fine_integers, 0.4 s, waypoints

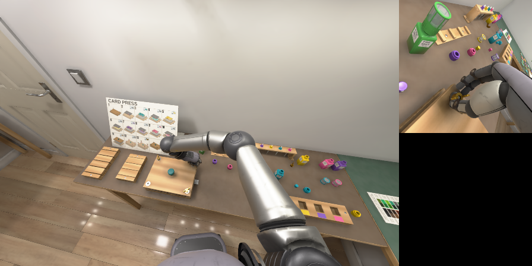R 471 -5 868, 0 0 -100, -9 -100 0, 16, tips 13 25 105, 20 54 105, 6 53 105, -8 34 56. Base. Head -5 49. Camera 129 -8 1493, 66 -6 -75, -9 -100 0
47097,-501,86823,31380,-1494,-37,1606,1275,2472,10482,1970,5355,10524,562,5323,10534,-841,3383,5587,0,0,0,-875,8505

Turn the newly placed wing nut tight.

46883,-645,86840,25652,-18122,-38,1384,1430,2635,10457,1972,5348,10526,562,5168,10475,-842,3383,5598,-6,-1,0,-867,8502
